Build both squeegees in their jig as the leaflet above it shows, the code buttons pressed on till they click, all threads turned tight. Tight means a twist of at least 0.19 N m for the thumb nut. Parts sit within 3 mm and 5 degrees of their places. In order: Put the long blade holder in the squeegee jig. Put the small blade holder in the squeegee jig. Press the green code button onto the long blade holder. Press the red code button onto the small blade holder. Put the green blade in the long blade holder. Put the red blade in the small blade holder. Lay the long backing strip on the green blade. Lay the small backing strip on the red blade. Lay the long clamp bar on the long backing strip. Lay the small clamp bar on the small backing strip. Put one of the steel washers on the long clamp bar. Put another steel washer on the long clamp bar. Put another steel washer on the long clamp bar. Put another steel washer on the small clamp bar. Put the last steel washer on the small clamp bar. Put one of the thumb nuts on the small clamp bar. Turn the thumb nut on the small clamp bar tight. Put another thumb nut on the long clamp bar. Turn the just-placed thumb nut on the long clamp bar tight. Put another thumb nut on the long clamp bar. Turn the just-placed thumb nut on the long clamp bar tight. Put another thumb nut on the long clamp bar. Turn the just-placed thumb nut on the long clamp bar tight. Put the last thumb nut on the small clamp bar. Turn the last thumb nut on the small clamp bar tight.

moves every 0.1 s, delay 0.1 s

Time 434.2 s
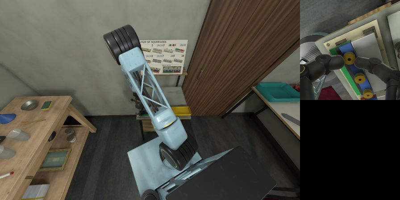C551 R482722393500600500544500590016t500478658i530595676m500518661r470594676e479544354

Rt500501499m500498499
Rt500499500m500501500
hold
Rt500498500m500501500
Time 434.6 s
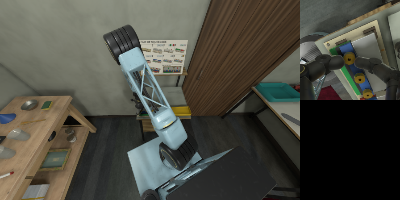C551 R482722393500600500543500590017t500478658i530595676m500518661r470594676e479544354

Rt500497500i500510495m500504500r500510495
Ri500517491r500516491
Ri500517490r500521488
Ri500516489r500516490
Ri500513490r500511493
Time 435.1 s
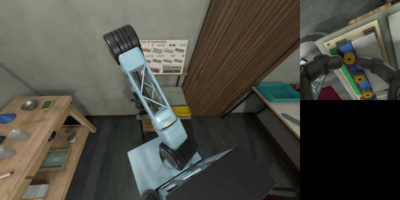C551 R482722393500600500543500590023t500475658i530609669m500522661r470609668e479544354

R500500500500497500500i500510493m500500499r500509493
R500500500500481500500i500506495r500507495
R500501500500463500500t500501500i500503497
R500501501500453500500i500501499r500502498
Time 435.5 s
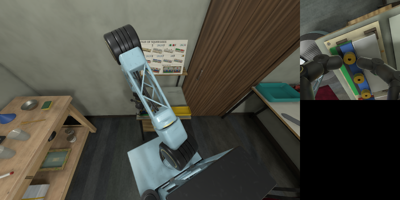C551 R482722393500600500533500594024t500475658i530624658m500522660r470622659e480544355

R500500501500451500500i500505496r500501499
R499499500499452500500i500505496
R499499500499452500500
R500500500500452500500
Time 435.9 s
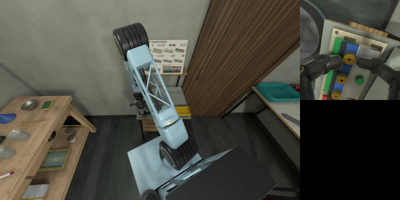C551 R482722393500600500466500594023t500475658i530624657m500522660r470625657e487543359

R500500500500452501500
R500500500500452501500
R499500500500453500500
R499500499500453500500
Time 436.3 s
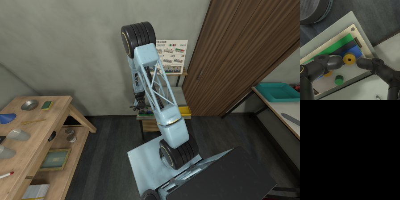C551 R481722393500600500413500550023t500476658i530623658m500522660r470625657e494542362

R499500499499452500500
R501500500499452500500
R501500500500452500500
R500500499500453501500
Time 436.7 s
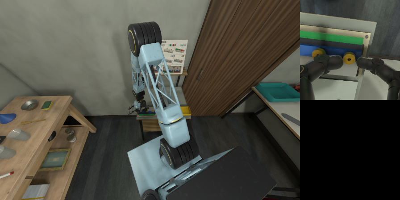C551 R481722393500600500402500482023t500476658i530623658m500522660r470625657e500543365

R500500499500456501500t500502500m500499500
R501500500500472500500t500505500m500495500
R500500500500489500500
Rt500504500m500495500
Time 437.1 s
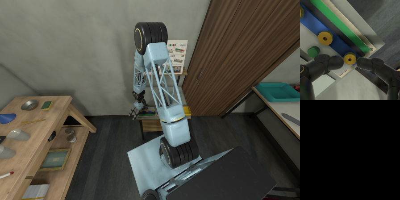C551 R481722392500600500428500431020t500477658i530623658m500521660r470625657e505543367

Rt500500499i500501499m500499499r500499501
Rt500503498i500499501m500494497r500495504
Rt500506496i500495504m500489494r500493506
Rt500507496i500491507m500488494r500493506
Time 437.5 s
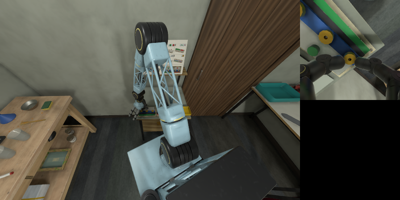C551 R481722392500600500429500429016t500479658i530623659m500518660r470624657e506543368

R500500500500503500500t500508496i500491507m500487494r500492506
R500499500500519500500i500492506r500492506
R500499500500537500500i500492505r500492506e485498492
R500499500500547500500i500492505m500488494r500492505
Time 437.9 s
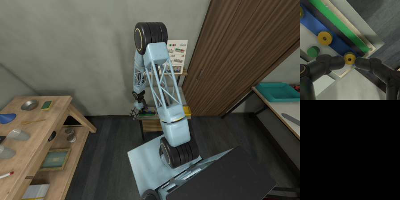C551 R481722392500600500422500437016t500479658i530613667m500518660r470614665e505543367

R500499501500549499500t500507496i500492505m500489494r500492505
R500499501500549500500t500506497i500492505m500491495r500492505
R500499501500548500500r500492504
R501499500500548500500m500492496
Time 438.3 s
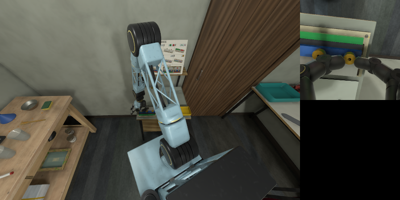C551 R481722393500600500400500501015t500479658i530603673m500517660r470605672e498542364

R501499500500548499500t500505497i500499500r500496502
R501499500500548499500m500493496r500495502
R501499500500548500500i500499500
R501499500500548500500i500497501
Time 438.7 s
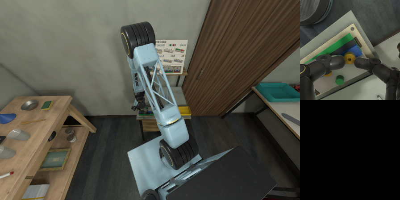C551 R481722393500600500424500565015t500479658i530600674m500518660r470598675e492543361

R501499500500548500500i500496501
R501499500500548499500t500504497i500496501
R501499500500548499500i500498501
R501499499501548500500e479503488
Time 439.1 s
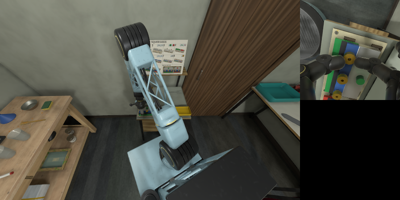C551 R482722393500600500484500599015t500479658i530595676m500518660r470595676e486543358

R501499499501544500500
R500499499500528500500t500505497
hold
R501499500500501500500
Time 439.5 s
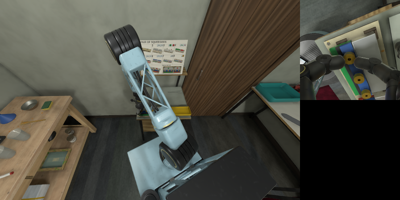C551 R482722393500600500542500591015t500479658i530595676m500517660r470595676e479544354

R501499500
hold
Rt500504498m500494497
Rt500501499m500498499
Rt500499500m500501500
hold
Rt500498500m500502500
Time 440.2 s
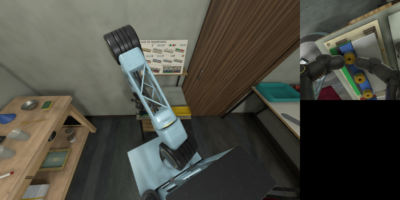C551 R482722393500600500543500590015t500479658i530595676m500517660r470595676e479544354

Rt500497500i500508496m500503500r500509496
Rt500497500i500517491m500504500r500517491
Ri500520488r500517490
Ri500516489r500516489
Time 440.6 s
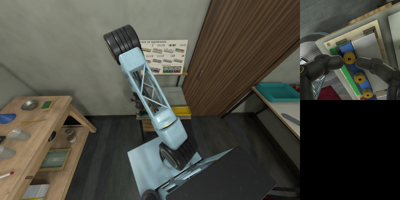C551 R482722393500600500543500590020t500476658i530602673m500520660r470603673e479544354

Ri500514490r500514489
R500500500500497500500i500510492r500511492
R500501500500481500500r500507494
R500501501500463500500
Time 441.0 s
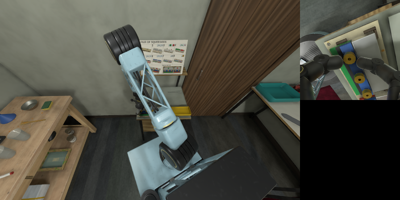C551 R482722393500600500539500592023t500475658i530622659m500522660r470623658e479544354

R500501501500453500500
R499500501500452500500i500501499r500505496
R499499500500452500500r500505496
R499499500500452500500
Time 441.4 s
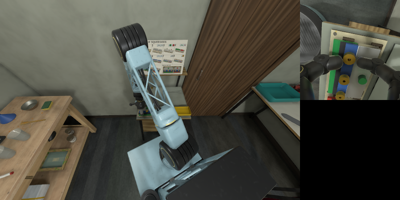C551 R482723393500600500483500599023t500475658i530624657m500522660r470620661e485544358

R500500500500452500500
R500500500500452501500
R499500500499452501500
R500500500499452500500
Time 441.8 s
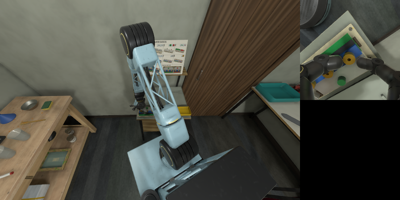C551 R481723393500600500418500557023t500475658i530625657m500522660r470624657e492543361

R499500499500452500500
R499500499500453500500
R500499499500453500500
R501500500500452500500
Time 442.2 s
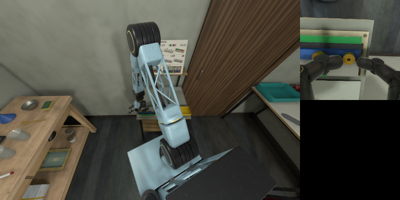C551 R481723393500600500400500491023t500475658i530625657m500522660r470625657e498543364

R500500499500452501500
R501500499500456501500t500502500m500498500
R501500500500472500500t500505500m500495500
R500500500t500505500m500495500
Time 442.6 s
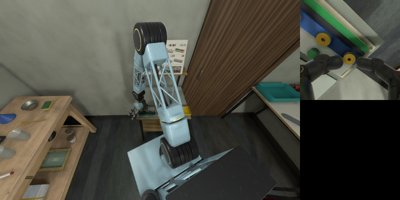C551 R481723392500600500423500437023t500475658i530625657m500522660r470625657e504543367

Rt500504500m500496500
Rt500500499m500499499
Rt500503498i500497503m500494497r500498502
Rt500506496i500493506m500489494r500494505
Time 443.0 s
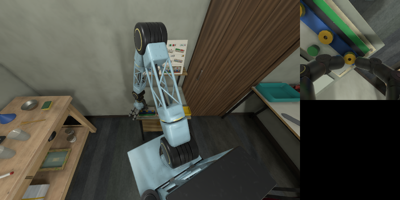C551 R481722393500600500429500430017t500478659i530625657m500519661r470625657e505543368

Rt500508496i500493506m500487493r500492507
R500500500500503500500i500492506r500492506
R500499500500519500500i500492506r500492506
R500499500500537500500i500492506r500492506
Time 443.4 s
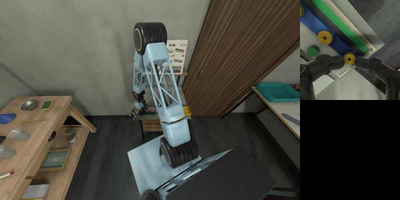C551 R481723392500600500426500433017t500478658i530616664m500518660r470616665e505543368

R500499500500547500500i500492505m500487494r500492505
R500499501500549500500i500492505m500488494r500492505e484499492
R500499501500548500500i500492505
R500499501500548500500t500507496i500492505m500489494r500493504
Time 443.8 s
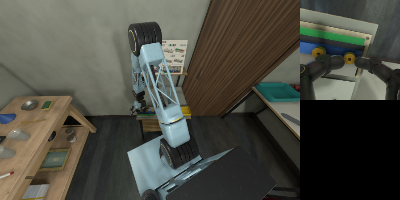C551 R481723393500600500400500493016t500478658i530606670m500518661r470606671e499543365

R501499500500548500500i500492504
R501499500500548500500i500495502m500490495r500495503
R501499500500548500500t500506497i500497501r500497502
R501499500500548500500i500496501r500498501
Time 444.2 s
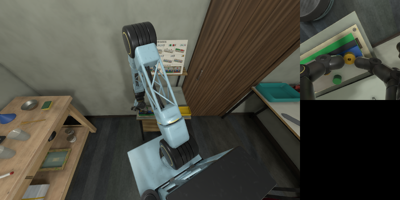C551 R481723393500600500414500551016t500478658i530598675m500518661r470601674e494543362

R501499500500548500500r500499500
R501499500500548499500
R500499500500548499500m500491495r500499500e478502488
R500499500500548500500r500498501
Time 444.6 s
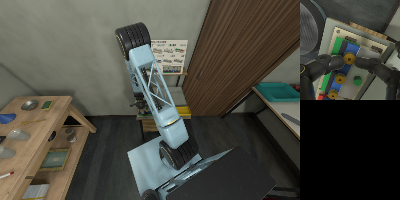C551 R482723393500600500476500597016t500478659i530594676m500518661r470599675e488543359

R500499499500548500500r500497501
R501499499500544500500r500497501
R500499499500528499500
hold
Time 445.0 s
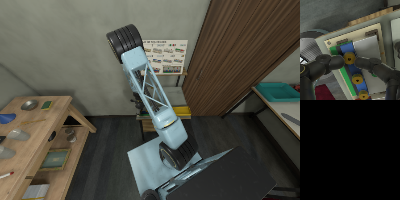C551 R482723393499600500534500594016t500478659i530594676m500518661r470595676e481544356

R501499500500501500500
hold
hold
hold
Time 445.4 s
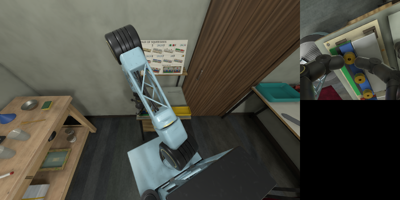C551 R482723393500600500543500590016t500478659i530594676m500518661r470595676e480544355

Rt500504498m500493497
Rt500501499m500498499
Rt500499500m500501500
hold
Rt500498500m500502500
Rt500497500i500510495m500504500r500510495
Ri500516491r500517491
